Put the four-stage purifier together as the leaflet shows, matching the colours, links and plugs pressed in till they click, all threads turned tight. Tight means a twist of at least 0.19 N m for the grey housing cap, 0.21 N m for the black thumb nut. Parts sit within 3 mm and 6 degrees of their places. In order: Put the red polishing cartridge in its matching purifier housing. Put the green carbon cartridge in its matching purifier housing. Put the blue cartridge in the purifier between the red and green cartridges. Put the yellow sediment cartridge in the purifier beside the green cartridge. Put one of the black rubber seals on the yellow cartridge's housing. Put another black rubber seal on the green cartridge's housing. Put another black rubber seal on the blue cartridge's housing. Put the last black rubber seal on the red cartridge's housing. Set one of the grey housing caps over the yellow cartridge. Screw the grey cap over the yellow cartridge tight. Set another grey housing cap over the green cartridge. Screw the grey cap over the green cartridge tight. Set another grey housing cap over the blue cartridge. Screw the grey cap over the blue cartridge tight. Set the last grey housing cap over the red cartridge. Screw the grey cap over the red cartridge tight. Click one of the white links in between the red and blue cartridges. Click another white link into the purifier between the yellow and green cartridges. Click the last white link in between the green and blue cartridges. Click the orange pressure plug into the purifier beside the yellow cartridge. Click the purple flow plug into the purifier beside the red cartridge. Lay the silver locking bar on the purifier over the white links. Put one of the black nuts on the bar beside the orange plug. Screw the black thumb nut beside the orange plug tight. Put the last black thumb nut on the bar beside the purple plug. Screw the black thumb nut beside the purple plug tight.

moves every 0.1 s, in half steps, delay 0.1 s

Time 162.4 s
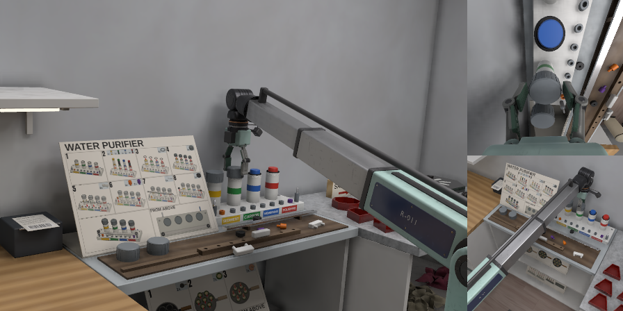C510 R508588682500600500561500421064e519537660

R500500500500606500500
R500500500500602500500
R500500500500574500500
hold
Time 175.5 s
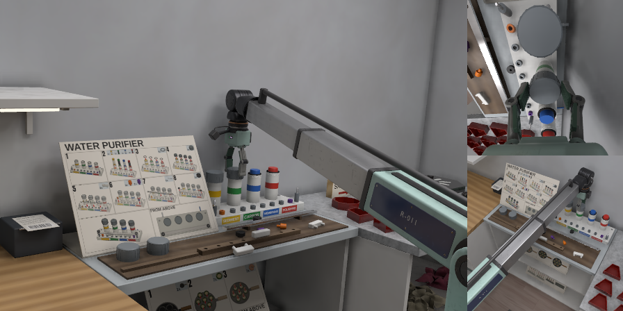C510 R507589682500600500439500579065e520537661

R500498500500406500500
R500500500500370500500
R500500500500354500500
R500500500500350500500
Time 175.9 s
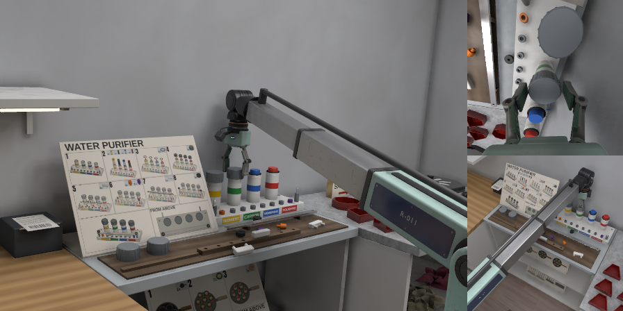C510 R508589682500600500408500539064e519537661

R500500500500350500500
R500500500500350500500
R500500500500350500500
R500500500500350500500
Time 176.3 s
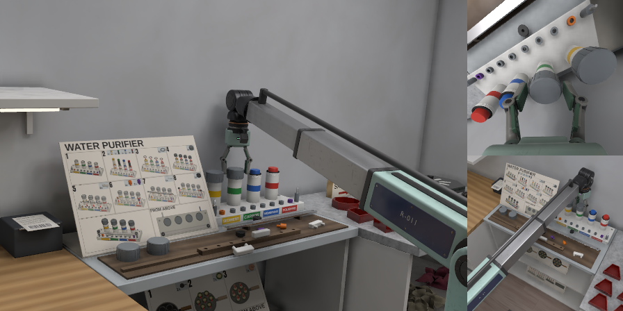C510 R508589682500600500410500456064e519537661

R500500500500352500500
R500500500500352500500
R500500500500350500500
R500500500500350500500
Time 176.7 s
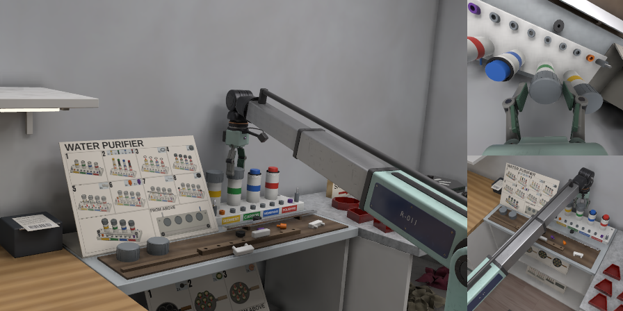C510 R508589682500600500464500407064e519537661

R500500500500350500500
R500500500500350500500
R498500499500358500500
R498500499500398500500
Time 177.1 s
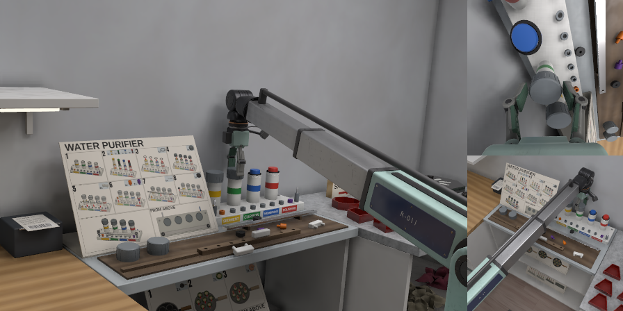C510 R508589682500600500548500412064e519537661

R500500500500444500500
hold
hold
hold
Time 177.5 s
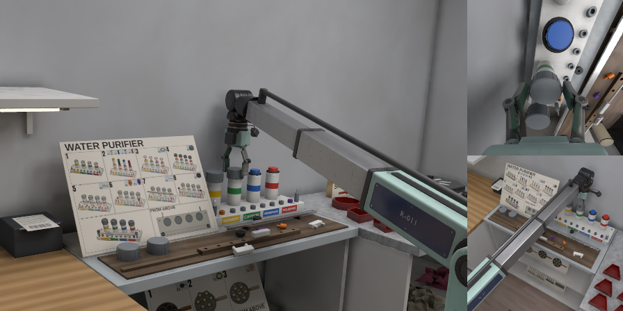C510 R507589682500600500581500442064e519537661

hold
R501500498500500500460
R499500497500506500460
R499500497500546500460
R498500499500592500500
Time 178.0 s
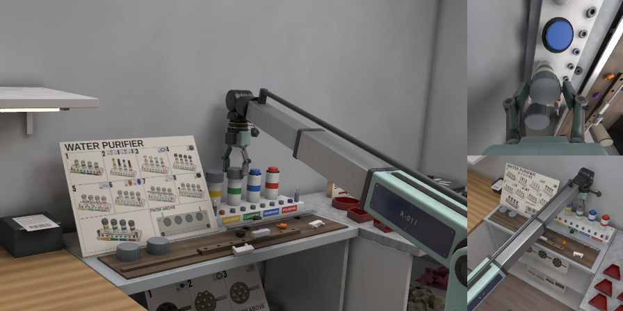C510 R508589682500600500580500440058e519537661

R500500500500628500490
R500500500500644500490
R500500500500648500490
R500500500500650500500
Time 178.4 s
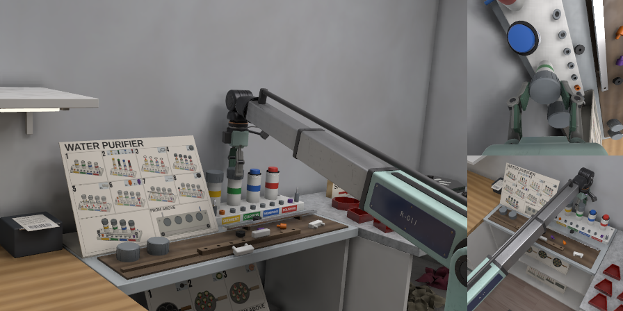C510 R507589682500600500512500401054e519537661

R500500500500650500500
R500500500500650500500
R500500500500650500500
R500500500500650500500
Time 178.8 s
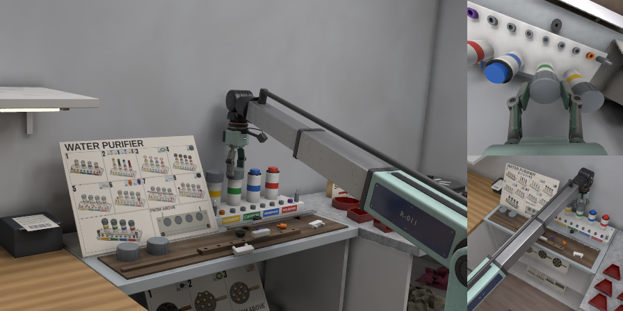C510 R507589682500600500433500426054e519537661

R500500500500650500500
R500500500500650500500
R500500500500650500500
R500500500500650500500
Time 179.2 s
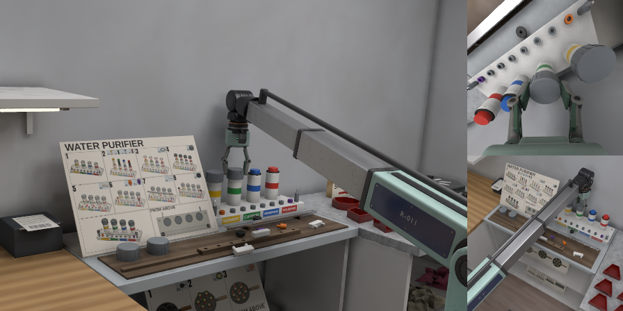C510 R507590682500600500400500502054e520537660

R500500500500650500500
R500500500500644500500
R500500500500604500500
R500500500500558500510
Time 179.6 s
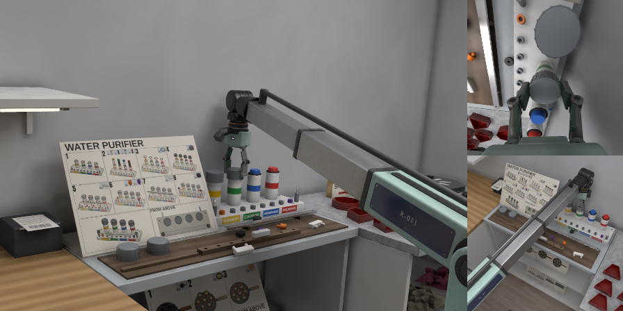C510 R508590682500600500432500573054e519538660

hold
R500500500500500500500
R500500500500454500500
R500500500500406500500
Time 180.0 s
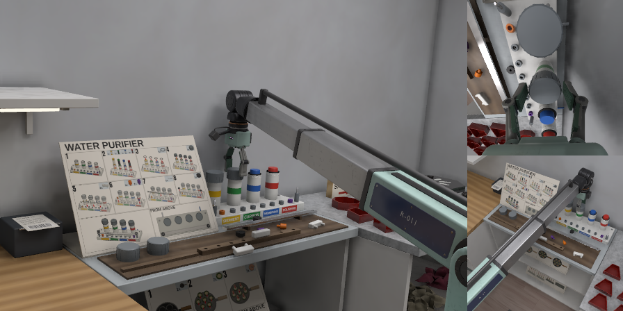C510 R508590682500600500434500575065e519538660

R500500500500370500500
R500500500500356500500
R500500500500352500500
R500500500500350500500
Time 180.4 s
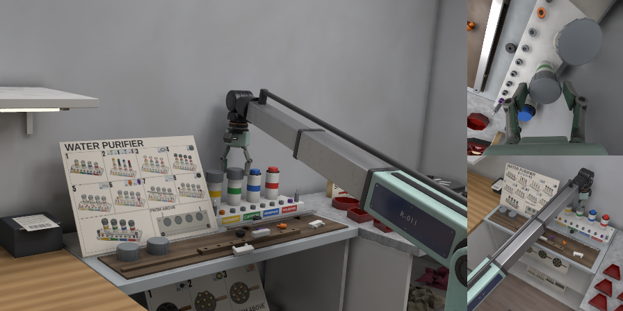C510 R508590682500600500400500508065e520538660

R500500500500350500500
R500500500501350498500
R500500500501350498500
R498500499500350500500
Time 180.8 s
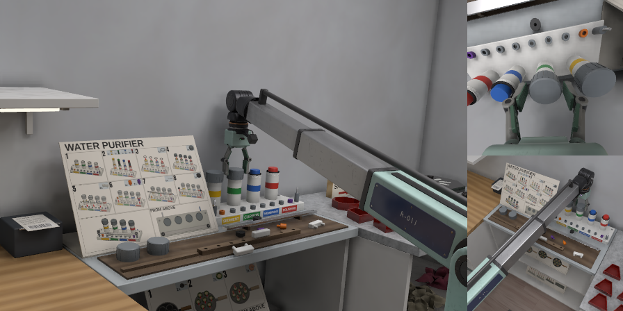C510 R508590682500600500429500430065e519538660

R500500500500350500500
R500500500500350500500
R500500500500350500500
R500500500500350500500
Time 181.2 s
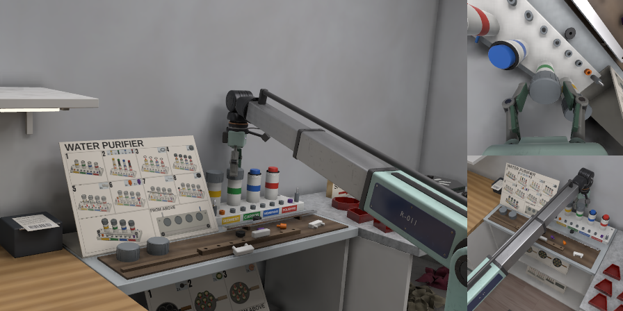C510 R507590682500600500507500400065e519538660

R500500500500350500500
R500500500500358500500
R500500500500398500500
hold
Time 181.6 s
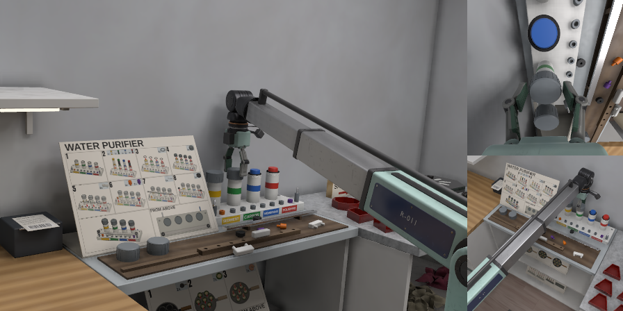C510 R507590682500600500576500435065e519538661

R500500500500480500500
hold
hold
hold
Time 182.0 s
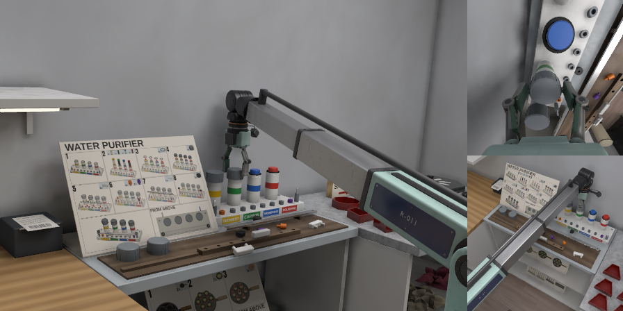C510 R507590682500600500581500442065e519538661

R500500500500500500460
R500500500500506500460
R500500500500542500460
R500500500500586500490
R500500500500620500490
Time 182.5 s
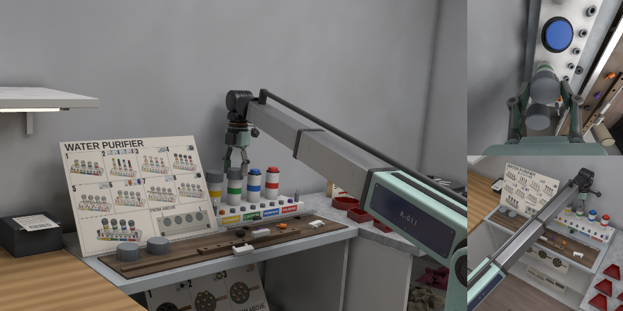C510 R508590682500600500574500433055e519538661

R500500500500636500490
R500500500500640500500
R500500500500640500500
R500500500500640500500
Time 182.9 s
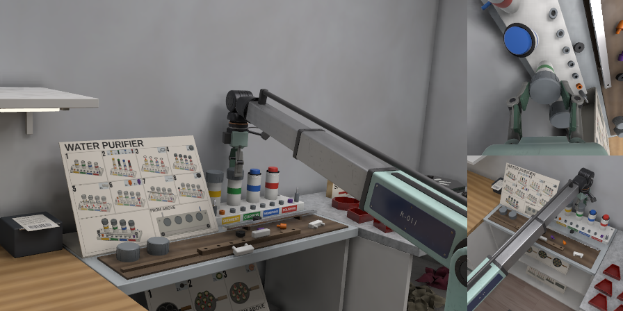C510 R508590682500600500507500400055e519538661

R500500500500640500500
R500500500500642500500
R500500500500642500500
R500500500500642500500
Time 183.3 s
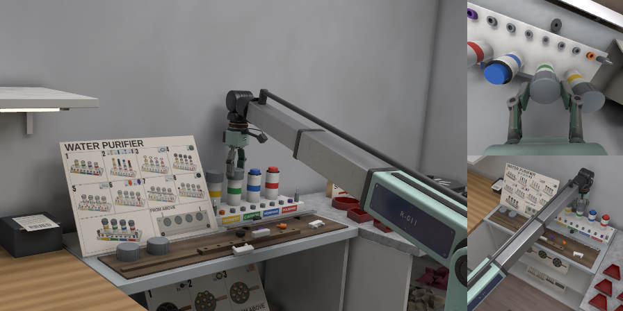C510 R508590682500600500433500426055e520538660

R500500500500640500500
R500500500500640500500
R500500500500640500500
R500500500500642500500
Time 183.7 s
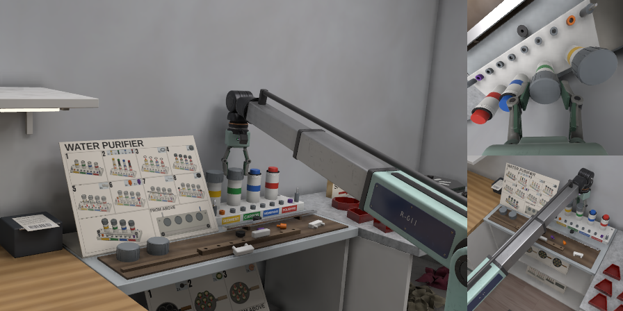C510 R507590682500600500400500496055e519538660

R500500500500634500500
R500500500500598500500
hold
hold
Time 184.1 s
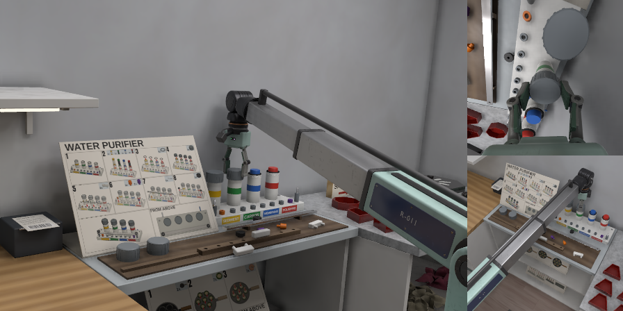C510 R507590682500600500420500560055e519538660

hold
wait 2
R500500500500506500512
hold
hold
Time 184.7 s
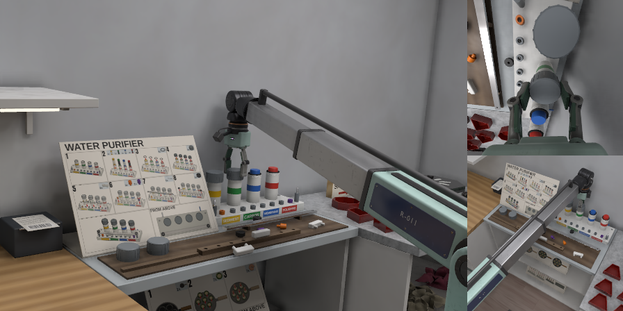C510 R507590682500600500422500563054e519538660

hold
hold
R500500500500500500500
hold
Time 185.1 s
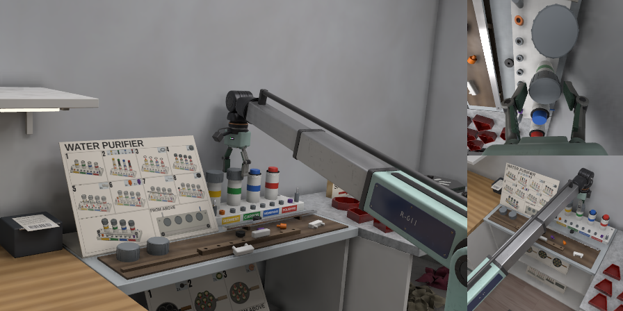C510 R508590682500600500423500564066e519538660

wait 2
R499476497
R497454492500496500500
R486436468500484500500
R473434438500470500500
R457434405500454500500
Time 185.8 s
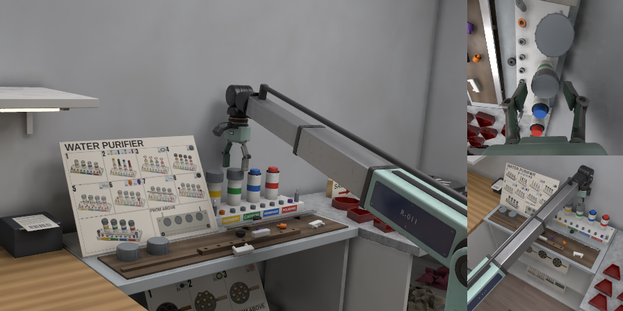C510 R506583679500600500420500561066e518530656

R447434381500444500500
R439442364498436499500
R436452356498432499500
R434468351498428499500
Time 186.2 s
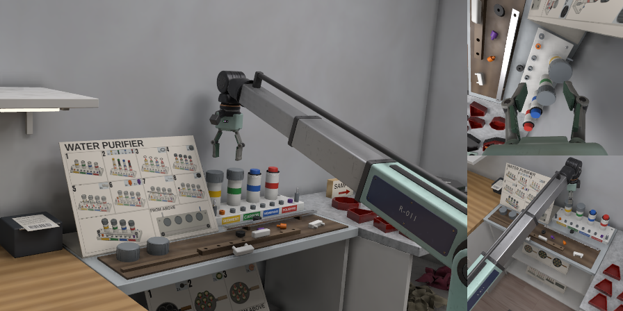C510 R497572660500600500405500532066e510521637

R433482349500428500500
R431494348500426500500
R431498348500428500504
R433502349500426500500
